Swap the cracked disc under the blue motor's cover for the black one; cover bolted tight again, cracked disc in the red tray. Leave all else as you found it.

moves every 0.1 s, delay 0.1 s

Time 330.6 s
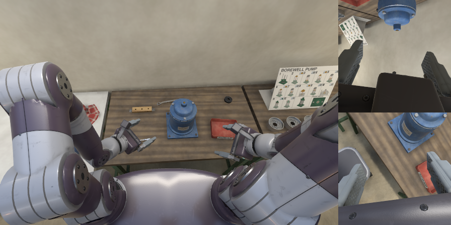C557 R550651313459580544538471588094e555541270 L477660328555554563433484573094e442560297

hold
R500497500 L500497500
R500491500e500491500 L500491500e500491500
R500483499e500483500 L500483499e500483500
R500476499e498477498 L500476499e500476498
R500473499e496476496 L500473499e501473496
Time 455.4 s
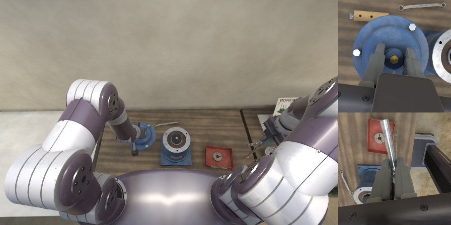C557 R598661315500600500523500403009e566552281 L469695345508586550599500484031e462577304

L557492502502517500500
L556492500502517499500
L556491500502517499500
L556491500502517500500
L554493500502516500500
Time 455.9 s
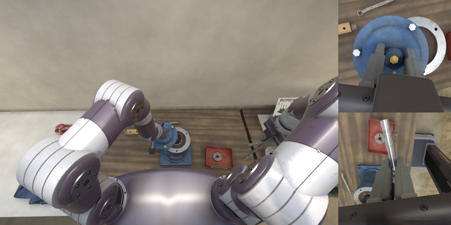C557 R597661314500600500523500403009e565552281 L498695345523586546590500456031e476578302

L543502500502513499500
L528512500502509499500
L512518499
L503516500501502500500
L499510499
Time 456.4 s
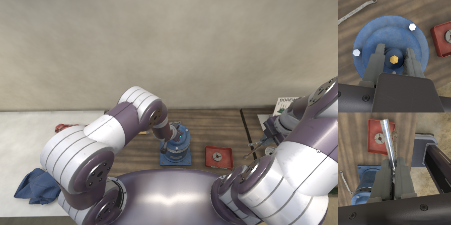C557 R597661314500600500523500403009e565552281 L511704345529586543583500444031e483588305

L499503499
L500500499
L500501498
L499503498
L499505499
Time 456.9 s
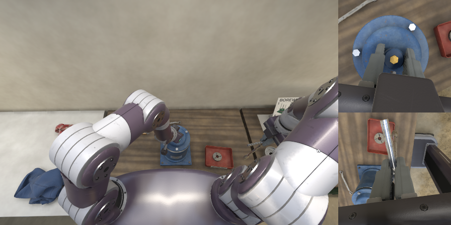C557 R597661315500600500523500403009e565552282 L512707347529585544583501444031e484591307

hold
hold
hold
L498501499
L498497499
L498496499
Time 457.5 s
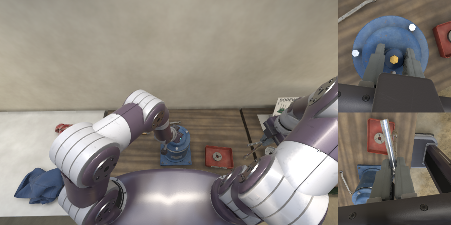C557 R597661315500600500523500403009e565552282 L512707346529585544583501444031e484591307

hold
hold
hold
hold
L499496501
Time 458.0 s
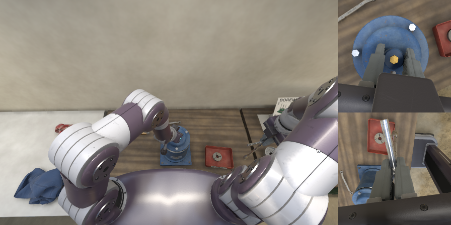C557 R597661315500600500523500403009e565552281 L512707346529585543582500443031e483590306

L499496503
L497496502
L495497500
L495497499
L494497497
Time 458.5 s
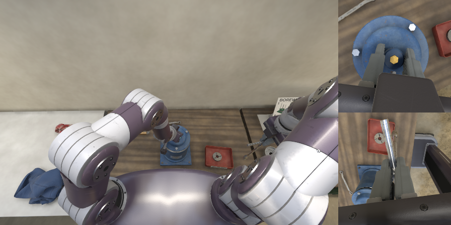C557 R597661315500600500523500403009e565552281 L511706347530585543582499443031e482590307

L495497496
L496497495
L498497495
L500497495
L502495498
